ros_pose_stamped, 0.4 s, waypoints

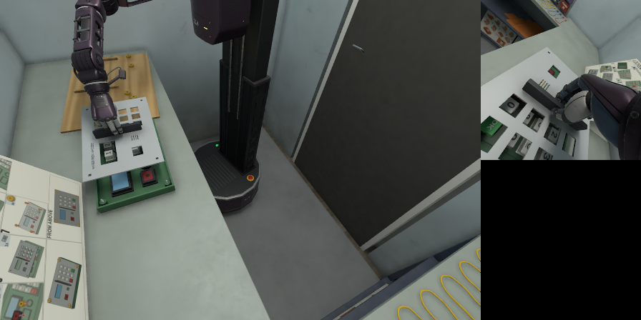R 536 117 968, 0 0 -100, 28 96 0, 5, tips 13 29 104, 20 47 105, 6 47 105, -8 34 49, -18 33 44. Base. Camera 619 767 1501, -45 -45 -77, -76 64 7
pose: {position: {x: 0.5361, y: 0.1171, z: 0.9683}, orientation: {x: -0.143, y: -0.990, z: 0.001, w: 0.002}}
gripper: {position: 0.0054}
thumb: {thumb_x: 0.0131, thumb_y: 0.0292, thumb_z: 0.1039}
index: {index_x: 0.0198, index_y: 0.0473, index_z: 0.1053}
middle: {middle_x: 0.0059, middle_y: 0.0472, middle_z: 0.1052}
ring: {ring_x: -0.0079, ring_y: 0.0339, ring_z: 0.0494}
little: {little_x: -0.0177, little_y: 0.0331, little_z: 0.0440}
base: {forward: 0.0000, left: 0.0000, turn_left: 0.000}

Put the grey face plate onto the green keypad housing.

pose: {position: {x: 0.5443, y: 0.1693, z: 0.9524}, orientation: {x: -0.144, y: -0.990, z: -0.001, w: 0.000}}
gripper: {position: 0.0000}
thumb: {thumb_x: 0.0149, thumb_y: 0.0424, thumb_z: 0.0998}
index: {index_x: 0.0185, index_y: 0.0405, index_z: 0.1029}
middle: {middle_x: 0.0053, middle_y: 0.0414, middle_z: 0.1025}
ring: {ring_x: -0.0079, ring_y: 0.0340, ring_z: 0.0493}
little: {little_x: -0.0175, little_y: 0.0331, little_z: 0.0438}
base: {forward: 0.0000, left: 0.0001, turn_left: 0.000}
